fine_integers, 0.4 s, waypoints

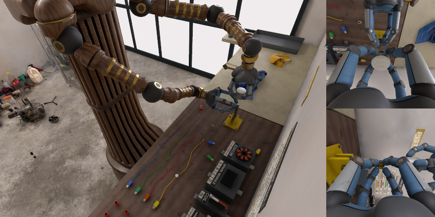R 716 277 148, 100 1 4, -2 -67 74, 22, tips 0 -20 178, 21 -1 179, 1 21 178, -19 0 177. L 736 276 256, 1 2 -100, -75 66 1, 46, tips 0 33 178, 32 0 178, 0 -33 178, -34 0 178. Base. Camera 945 -613 1016, -47 52 -71, 79 61 -8
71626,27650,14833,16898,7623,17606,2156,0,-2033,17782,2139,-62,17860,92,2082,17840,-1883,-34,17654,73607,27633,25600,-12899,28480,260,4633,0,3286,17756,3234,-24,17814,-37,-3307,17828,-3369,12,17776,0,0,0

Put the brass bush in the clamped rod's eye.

71065,27725,14833,16828,7635,17625,2390,0,-2151,17895,2254,-61,17899,-8,2221,17852,-2254,-36,17818,73611,27624,25634,-12910,28454,300,3156,0,1926,17177,1554,52,17034,-170,-1591,17029,-1478,12,16920,41,-12,0
